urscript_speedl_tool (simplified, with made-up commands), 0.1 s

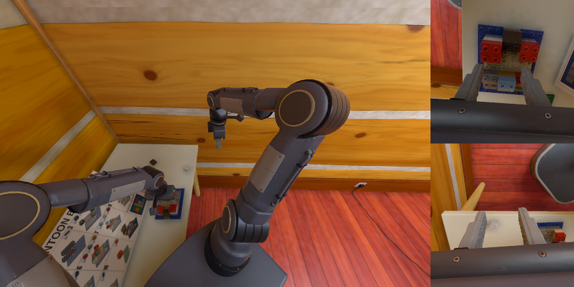R 13 490 463, 0 100 0, 7 0 -100, 43. L -225 670 255, 0 100 1, -100 0 -4, 51. Base. Camera 1524, 0 73 68, 100 0 0

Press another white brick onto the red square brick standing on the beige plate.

right: speedl(in_tool([0.000, 0.000, 0.000, 0.00, 0.00, 0.00]), a=5)
right: rq_move(155)
left: speedl(in_tool([-0.168, 0.215, -0.059, 0.01, -0.15, -0.09]), a=5)
left: rq_move(136)
set_base([0.000, 0.000, 0.00])
